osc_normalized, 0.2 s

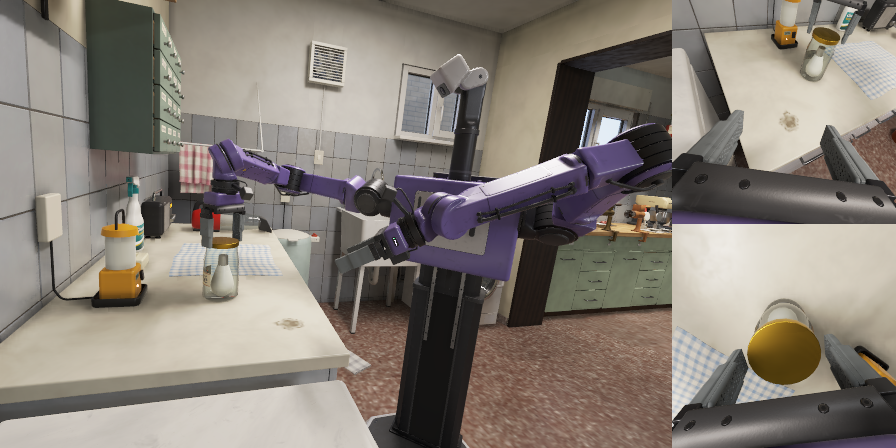R 436 -507 156, 0 -1 -100, 100 0 0, 94. L 456 -139 188, 18 -83 -53, -98 -21 -1, 94. Camera 1074 127 373, -88 -43 -17, -45 89 9

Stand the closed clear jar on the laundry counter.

[0.001, -0.001, 0.022, 0.000, 0.000, 0.000, -1.00, 0.000, 0.000, 0.000, 0.000, 0.000, 0.000, -1.00]
